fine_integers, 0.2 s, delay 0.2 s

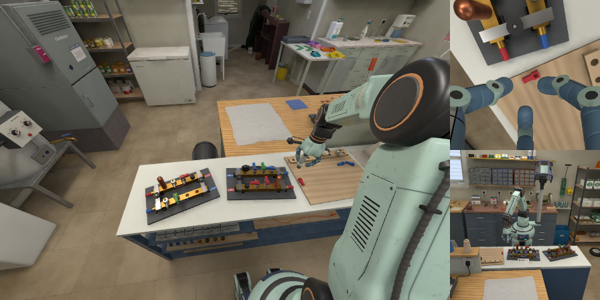R 436 -194 172, -1 1 -100, 61 -79 -1, 31, tips 0 -23 147, 21 12 147, -20 12 147. Base. Head -6 47. Camera 51 202 715, 68 -7 -73, -11 -99 0
43604,-19412,17168,-29595,-10110,25,3130,0,-2325,14664,2074,1185,14652,-2040,1226,14656,0,0,0,-1057,8208

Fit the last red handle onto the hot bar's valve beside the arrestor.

44073,-24724,9513,-29815,-9896,60,3133,0,-2323,14669,2137,1275,14666,-2036,1212,14660,1,-10,0,-1076,8206
